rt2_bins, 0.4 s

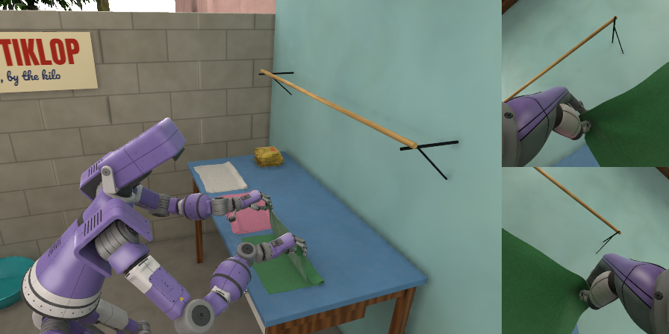R 691 -164 955, 78 -1 -62, 62 0 78, 0, tips 17 46 122, 16 58 126, 4 54 125, -13 49 121. L 695 149 957, 79 -1 -61, -61 0 -79, 0, tips 17 -50 121, 23 -58 126, 4 -53 124, -13 -51 122. Base. Camera 111 -1149 1804, 32 85 -42, 94 -35 3

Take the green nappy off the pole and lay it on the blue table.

0 109 128 109 128 134 128 255 128 128 128 128 128 128 128 128 128 128 128 128 109 128 109 129 134 128 255 128 128 128 128 128 128 128 128 128 128 128 128 128 128 128
